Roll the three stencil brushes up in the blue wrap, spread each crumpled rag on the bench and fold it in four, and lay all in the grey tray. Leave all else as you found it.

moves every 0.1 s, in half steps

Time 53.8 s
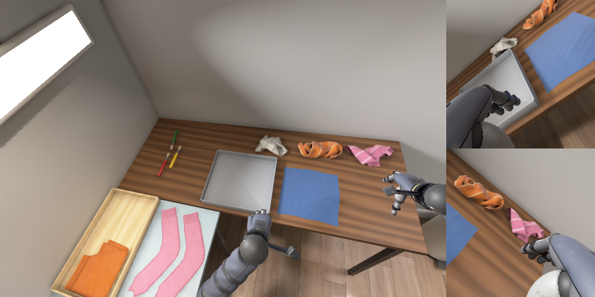C551 R616685334500600500524500597096t515488623i521606624m504606625r487607622l472604602e669673268 L509701312500600500476500403096t515512623i521394624m504394625r487393622l472396602e453704252

hold
R500494500 L500494500
R500480500e500482500 L500480500e500480500
R500464500e500464500 L500464500e500464498
R500452498e500452500 L500452498e500454500
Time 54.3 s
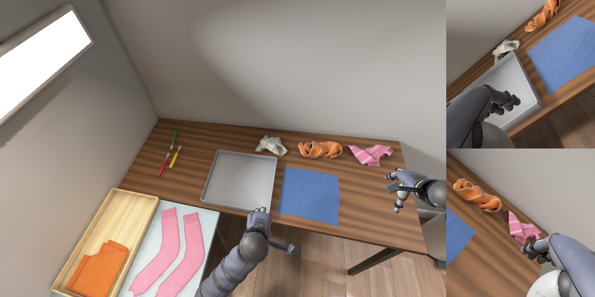C551 R616679335500600500524500597096t515488623i521606624m504606625r487607622l472604602e668669268 L509695312500600500476500403096t515512623i521394624m504394625r487393622l472396602e453700252

R500454498e500454500 L500454498e500454502
R500460500e500460500 L500460500e500460500
R500476500e502472500 L500476500e502474496
hold
hold
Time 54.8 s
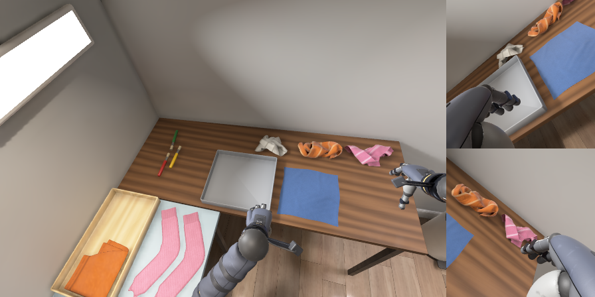C551 R616672334500600500523500597096t515488623i521606624m504606625r487607622l472604602e669660268 L509688312500600500476500403096t515512623i521394624m504394625r487393622l472396602e453691252

hold
hold
R500498500 L500498500
B500500502
B500500509
B500500521
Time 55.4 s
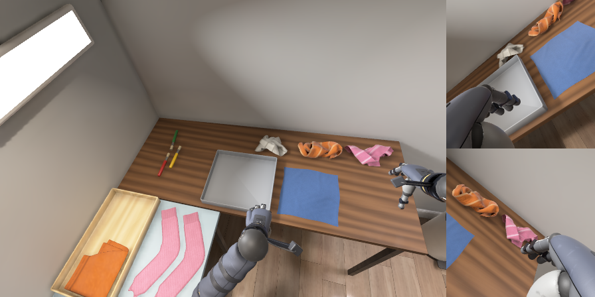C551 R615672335500600500523500597096t515488623i521606624m504606625r487607622l472604602e668661269 L508688311500600500477500403096t515512623i521394624m504394625r487393622l472396602e453691251

B500500533
R496500500 B500500543
R496500500 L496500498 B500500553
B500500561
R498498500 B500500568
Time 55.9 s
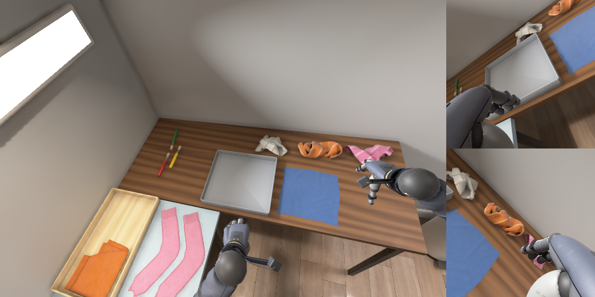C551 R594672339500600500509500600096t515488623i521606624m504606625r487607622l472604602e653661284 L491688301500600500492500400096t515512623i521394624m504394625r487393622l472396602e444692230

B500500573
B500500578
B500500580
B500500580
R500500498 B500500579
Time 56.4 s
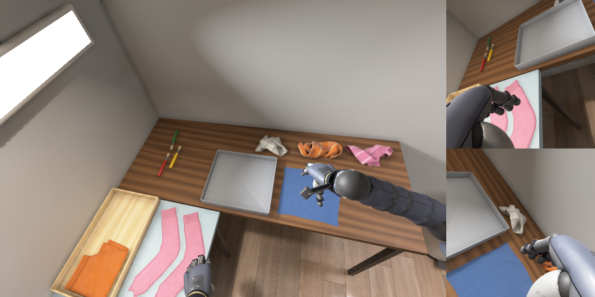C551 R547672339500600500478500597096t515488623i521606624m504606625r487607622l472604602e624660303 L461688270500600500522500403096t515512623i521394624m504394625r487393622l472396602e439692192

B500500576
B500500572
B500500565
B500500558
B500500549
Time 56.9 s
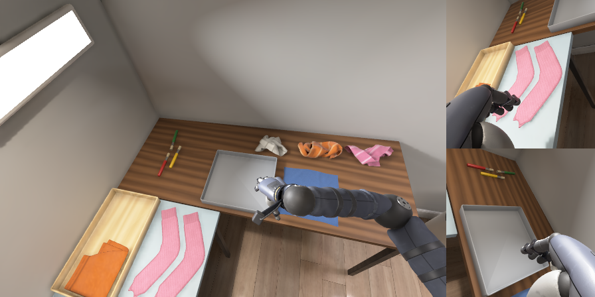C551 R510672327500600500454500589096t515488623i521606624m504606625r487607622l472604602e593660312 L444688240500600500546500411096t515512623i521394624m504394625r487393622l472396602e443692158

B500500539
R502500502 B500500528
R504500502 L502500502 B500500516
R506500504 L502500504 B501500506
L502498504 B506500500
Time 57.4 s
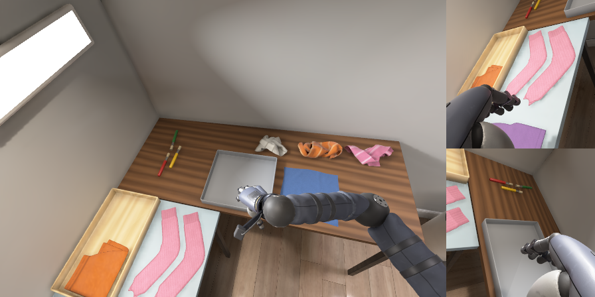C551 R498672321500600500446500584096t515488623i521606624m504606625r487607622l472604602e582661314 L441688228500600500554500416096t515512623i521394624m504394625r487393622l472396602e446692147

R502500502 B515500499
B526500500
B536500500
B544500500
R498502504 B551500500
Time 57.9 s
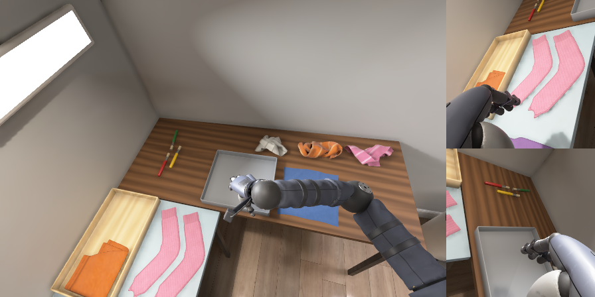C551 R490672334500600500446500584096t515488623i521606624m504606625r487607622l472604602e575661327 L433688241500600500554500416096t515512623i521394624m504394625r487393622l472396602e438691159

B557500500
B563500500
B567500500
B569500500
B570500499
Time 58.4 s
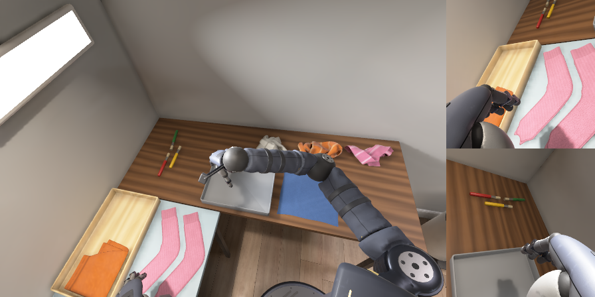C551 R472672362500600500446500584096t515488623i521606624m504606625r487607622l472604602e556661355 L414688269500600500554500416096t515512623i521394624m504394625r487393622l472396602e420691187

B569500499
B567500500
B564500500
B560500500
B553500500
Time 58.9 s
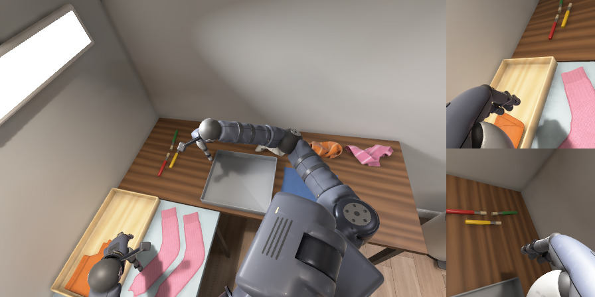C551 R453672392500600500446500584096t515488623i521606624m504606625r487607622l472604602e537661384 L395688299500600500554500416096t515512623i521394624m504394625r487393622l472396602e401691217

B546500500
B538500500
B529500500
B519500500
B509500500
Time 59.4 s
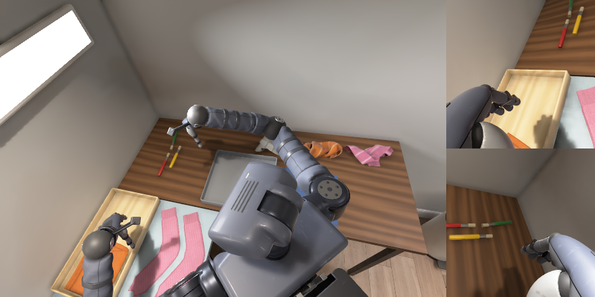C551 R443673408500600499446501584096t515488623i521606624m504606625r487607622l472604602e527661400 L385688315500600500554500416096t515512623i521394624m504394625r487393622l472396602e391691233

B502500497
B500500490
B500500480
R502502504 B500500470
B500500461
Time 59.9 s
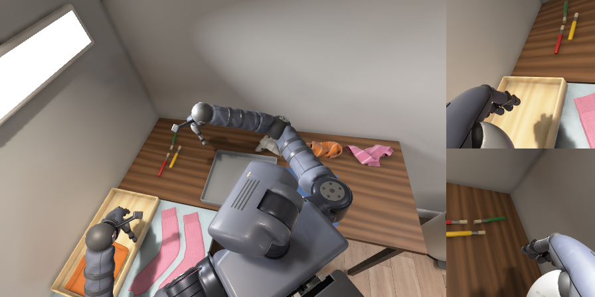C551 R449672412500600500450500587096t515488623i521606624m504606625r487607622l472604602e533661400 L387688321500600500550500413096t515512623i521394624m504394625r487393622l472396602e388691240

L502500502 B500500452
B500500445
R502498500 L502498502 B500500438
B500500432
R504500502 B500500427
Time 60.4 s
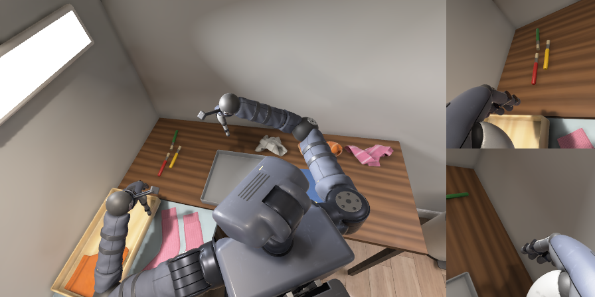C551 R475672422500600500467500594096t515488623i521606624m504606625r487607622l472604602e559661393 L397688345500600500533500406096t515512623i521394624m504394625r487393622l472396602e383691268

R504500500 B500500423
B500500420
B500500417
L502500500 B500500417
B500500417
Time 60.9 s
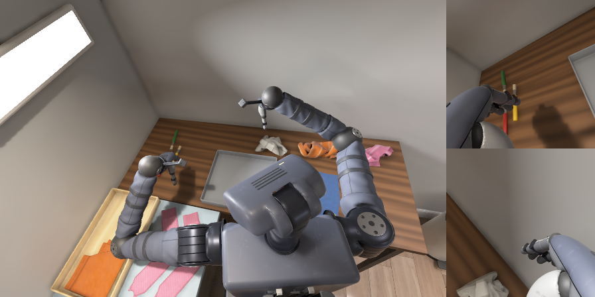C551 R524672427500600500499500600096t515488623i521606624m504606625r487607622l472604602e591661376 L426688379500600500501500400096t515512623i521394624m504394625r487393622l472396602e386691308

B500500419
B500500421
B500500425
B500500429
L498500498 B500500435
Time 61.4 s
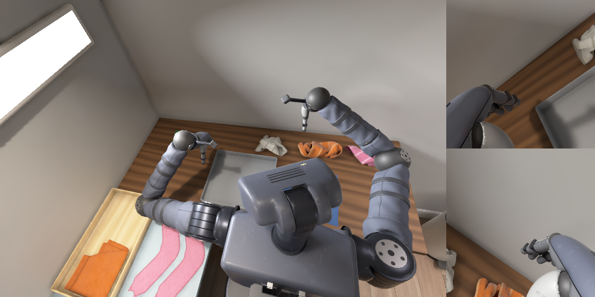C551 R566672419500600500527500596096t515488623i521606624m504606625r487607622l472604602e616661350 L458688401500600500473500404096t515512623i521394624m504394625r487393622l472396602e400691343

B500500442
B500500450
R498500500 B500500458
L498500500 B500500467
B500500476
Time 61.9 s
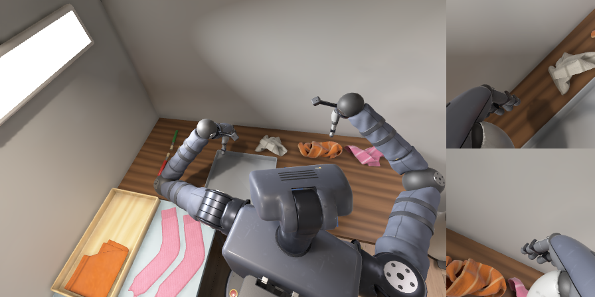C551 R591672408500600500544500590096t515488623i521606624m504606625r487607622l472604602e628661332 L481688409500600500456500410096t515512623i521394624m504394625r487393622l472396602e413691363

R496500500 B500500485
R496498502 L496500500
hold
hold
hold
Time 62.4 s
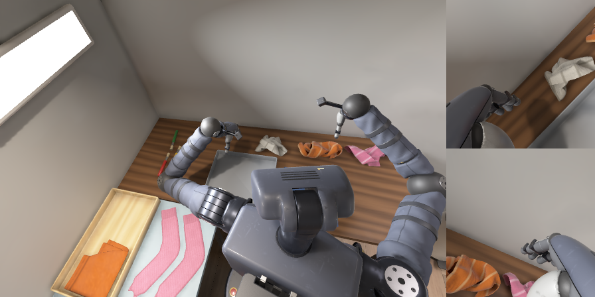C551 R594672406500600500546500589096t515488623i521606624m504606625r487607622l472604602e629661329 L484688410500600500454500411096t515512623i521394624m504394625r487393622l472396602e416691365

hold
hold
hold
Li501500500r500511501l500502501
Li502500500m501500500r500542494l502524507
Li502500500m502500500r502563467l506554496
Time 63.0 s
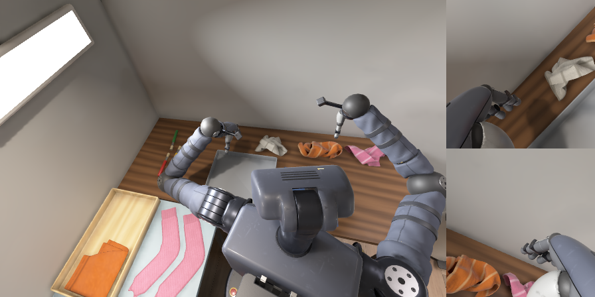C551 R593672406500600500546500589096t515488623i521606624m504606625r487607622l472604602e629660329 L484688410500600500454500411096t515512623i522395624m504394625r487400622l472398603e416691365

Lr503551448l507561468
Ll505539455
Ll501511465
Ll500500486
Lt500499500i501501500m500501500r500499495l501500495
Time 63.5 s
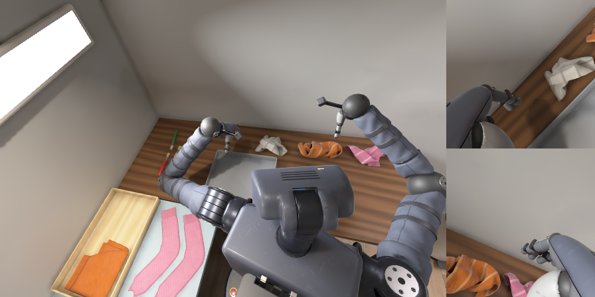C551 R593672406500600500546500589096t515488623i521606624m504606625r487607622l472604602e629660329 L484688410500600500454500411096t515512623i523394624m506394625r490461571l478462563e416691365

L494500502500496500500l501499496
L484500503500488500500i500502501e488492490
L472500505500480500500t500497501i500502501m500503500e479484483
L460500508500474500500t500497501i500503501m500501500e473480477
L454502510500468500500t500495501i500504500m500505500e473484475
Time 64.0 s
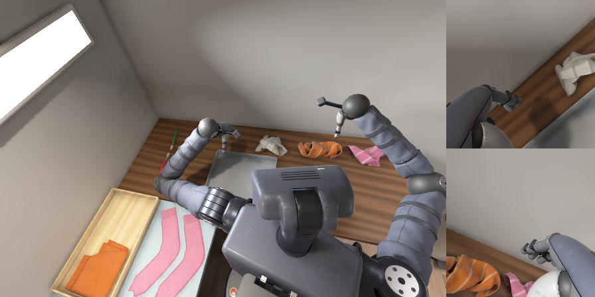C551 R594672406500600500546500589096t515488623i521606624m504606625r487607622l472604602e629661329 L480688411500600500463500407096t515510624i524397625m506396625r490460566l479461560e412689362

L452502510500466500500t500494501i500501500m500501500e477484475
L454504510500468500500t500486502i500504501m500506500r500500498l500500498e481484477
L452504512500468502500t500498500i500502500m500501500r499500500l500501500e479484477
L452506512500468502500t500493501i500505501m500505500r500500499l500500499e487494481
L450506512500466500500t500502499i500501499m500504500r500500501l500500501e493500484
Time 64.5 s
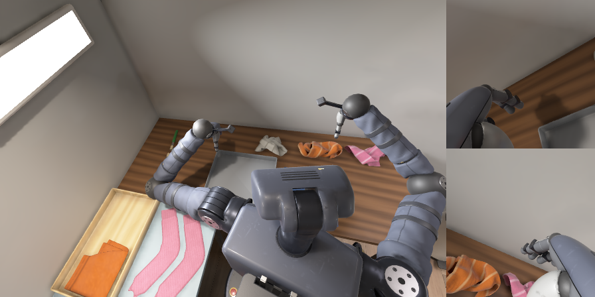C551 R593672406500600500546500589096t515488623i521606624m504606625r487607622l472604602e629660329 L465689414500600500496500400083t515500625i524403626m506401625r490460565l479461559e407686355

L450506512500466500500t500499499i500503499m500505500e489496482
L450506512500468502500i500503499m500505500e485490481
L450508512500468502500t500497500i500505500m500505500e489492484
L450508512500466500500t500495500i500506500m501505500e494502488
L448510512500466500500i500506500m501505500e496504488
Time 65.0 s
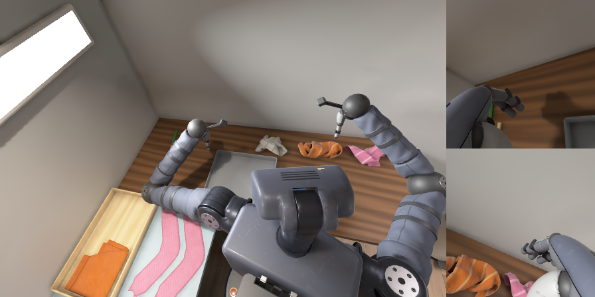C551 R593672406500600500546500589096t515488623i521606624m504606625r487607622l472604602e629660329 L451691417501600500526500404072t515497625i524409625m506409625r490460566l479461560e404686351

L448510512500468502500t500496500i500505500m500505500e491492486
L448510512500468502500t500496500i500506500m500505500e490488488
L448510512500468502500t500496500i500505500m500505500e494494492
L448512512500468500500t500496500i500505500m500505500
L447514514500468500500t500496500i500504500m500505500
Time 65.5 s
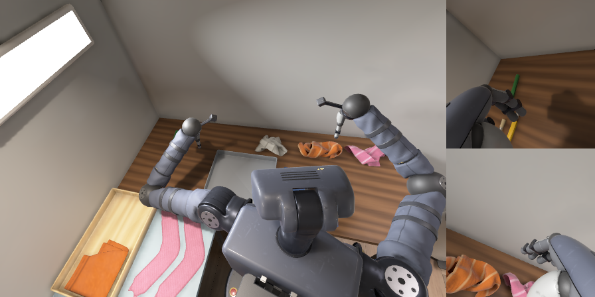C551 R593672406500600500546500589096t515488623i521606624m504606625r487607622l472604602e629661329 L437694421500600500554500416058t515491625i524418625m506417625r490460566l479461560e403685348

L445514514500466500500t500496500i500505500m500505500
L445514514500466502500t500496500i500504500m500505500
L445516514500468502500t500496500i500503500
L445520514500468502500t500499500i500501500m500501500
L443528514500468500500t500493499i500504500m500504499r500500499l500500499
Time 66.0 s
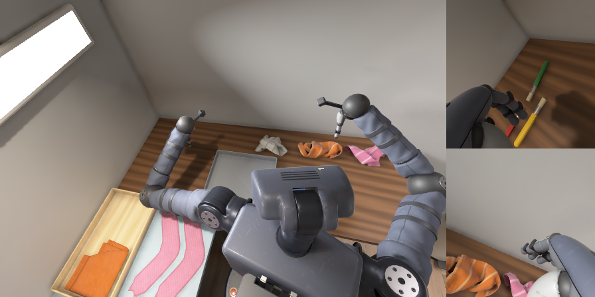C551 R594672406500600500546500589096t515488623i521606624m504606625r487607622l472604602e629660329 L423699424500600499577500436047t515485625i524423625m506423625r490460566l479461560e403686347

L443536514500468500500t500497500i500502500m500502500r499500500l501500500e498502494
L441544514502468502500t500495500i500502500m500503500r500500499e498502492
L441550514502468502500t500491499i500505499m500505499r500500497l500500498e500504494
L441554514500470500500t500498500i500501500m500501500r501500500l499500500
L441558514500470500500t500502500m500499500r500500501l500500501
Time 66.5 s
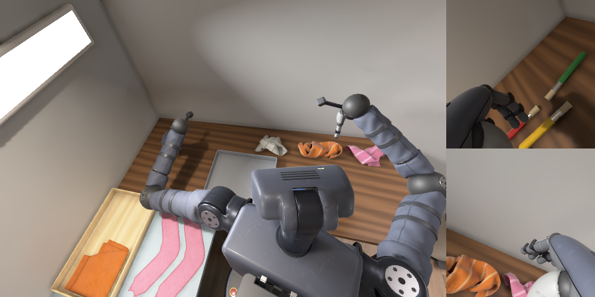C551 R593672406500600500546500589096t515488623i521606624m504606625r487607622l472604602e629660329 L407711428500600500592500461033t515476624i524428625m506428624r490460564l478461558e403687346

L448552512500472502500m500497501
L460540510500478502500i500499500
L476522507502488500500
L492508502502496500500
hold
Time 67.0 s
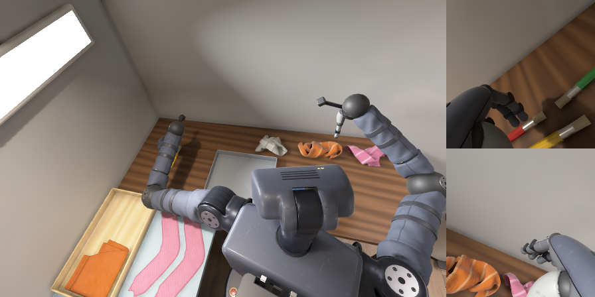C551 R593672406500600500546500589096t515488623i521606624m504606625r487607622l472604602e629660329 L398720430500600500597500476040t515481624i524426625m506426625r490460566l479461560e404689347

hold
hold
hold
L500506500m500501500
L500516500
L502526500t500495500i500502500m500502500l500500499
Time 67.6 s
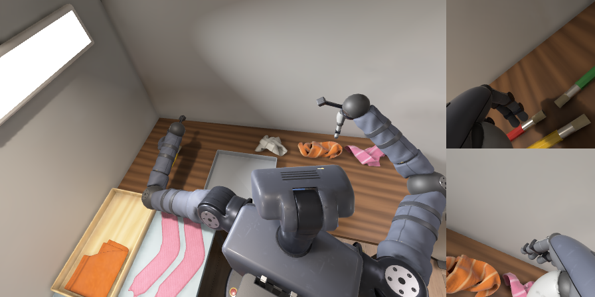C551 R594672406500600500546500589096t515488623i521606624m504606625r487607622l472604602e629660329 L398721430500600500597500476040t515481624i524426625m506426625r490460566l479461560e404689347

L502532500t500498500m500502500l501500500
L502536498t500495499m500503499l500500499e500506496
L502536498t499500500i500501500m500501500l500500501
L502528500t500497500i500501500m500502500l500500499
L502520500t500493499i500503499m500503499r500500497l500500498
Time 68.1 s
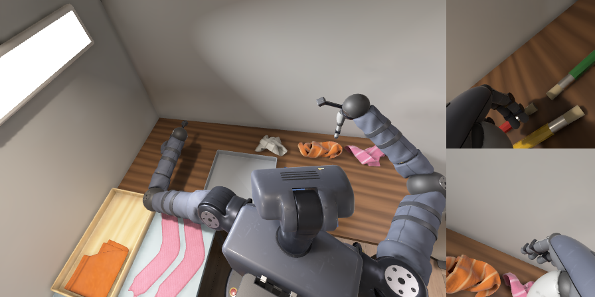C551 R593672406500600500546500589096t515488623i521606624m504606625r487607622l472604602e629661329 L398730430500600500597500476033t515477624i524428625m506429625r490460566l479461560e405691346

L500510500t500501500i500501500m500499500r500500501l501500500
Lm500499500r500500501l500500501
Lt500505501i500499501m500498501
hold
hold
L500502500
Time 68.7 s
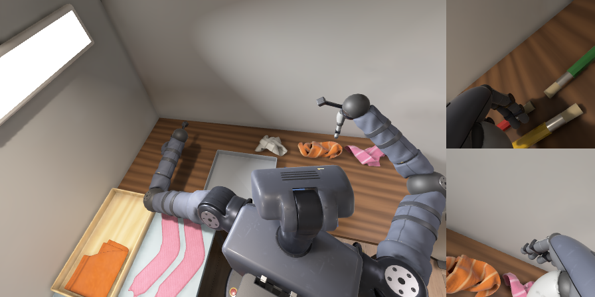C551 R593672406500600500546500589096t515488623i521606624m504606625r487607622l472604602e629660329 L398732430500600500597500476034t515478624i524429626m506428625r490460566l478461560e405692345

L500504500
L500506498
L500506498
L500506500
L500506500
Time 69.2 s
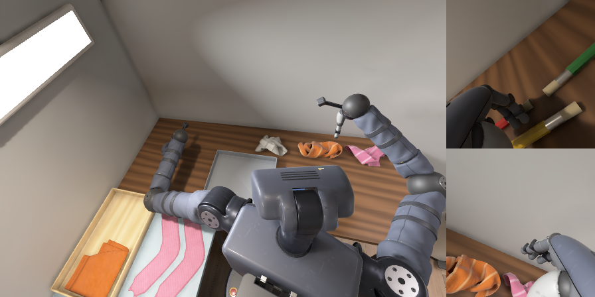C551 R593672406500600500546500589096t515488623i521606624m504606625r487607622l472604602e629661329 L398733430500600500597500476034t515478624i524429626m506428625r490460566l478461560e405692345

L500506500
L500506500
L500506500
L500506500
L502506500
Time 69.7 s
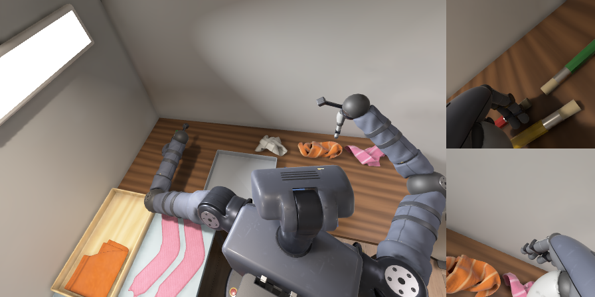C551 R593672406500600500546500589096t515488623i521606624m504606625r487607622l472604602e629661329 L398735430500600500597500476034t515478624i524429626m506428625r490460566l478461560e405693345

L502506500
L500506500
L500506500
L500506498
L500506498
